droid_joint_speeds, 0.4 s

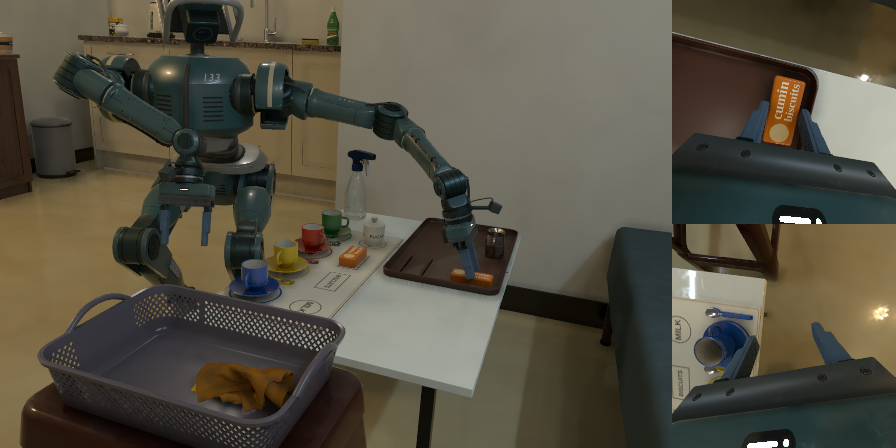R joints 102 -6 -118 81 -93 62 89, 489 86 122, 33 0 -94, 0 -100 0, 74. L joints 41 80 -61 59 77 -56 -126, 378 729 41, 12 32 -94, 94 -34 1, 42. Torso joints 15. Base. Camera 1620 446 543, -95 -3 -31, -4 100 4

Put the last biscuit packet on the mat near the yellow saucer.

[0.00, 0.00, 0.00, 0.00, 0.00, 0.00, 0.00, 0.32, 0.03, 0.05, 0.02, 0.07, -0.02, -0.06, 0.05, 0.64, 0.000, 0.000, 0.000, 0.000]
